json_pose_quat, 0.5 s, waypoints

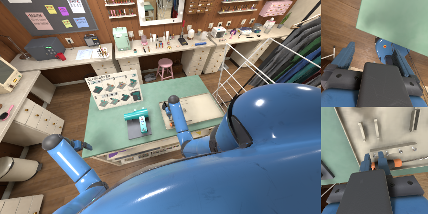R 455 -295 60, 0 0 -100, -19 -98 0, 20. L 441 371 121, 1 0 -100, 1 -100 0, 94. Base. Camera 94 -30 860, 50 -23 -83, -42 -91 0
{"right": {"position": [0.455, -0.295, 0.060], "rotation": [0.001, 0.995, -0.095, 0.000], "gripper": 0.020}, "left": {"position": [0.441, 0.371, 0.121], "rotation": [0.001, 1.000, 0.003, 0.003], "gripper": 0.094}, "base": [0.000, 0.000, 0.000]}

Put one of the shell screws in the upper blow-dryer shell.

{"right": {"position": [0.456, -0.294, 0.042], "rotation": [0.000, 0.995, -0.095, 0.001], "gripper": 0.000}}
